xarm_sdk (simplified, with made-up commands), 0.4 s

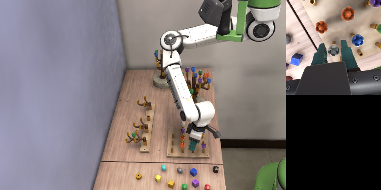R 528 306 64, 20 1 -98, 3 -100 0, 32. Base. Camera 246 1300 1149, 37 -71 -60, -92 -39 -10
arm.set_servo_cartesian([528.4, 306.3, 63.9, -180.0, -11.7, 1.8])
arm.set_gripper_position(289)
base.move(0.0, 0.0, 0.0)

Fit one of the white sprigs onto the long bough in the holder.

arm.set_servo_cartesian([528.5, 306.7, 63.4, -180.1, -11.5, 1.8])
arm.set_gripper_position(0)
base.move(0.1, -0.1, 0.0)
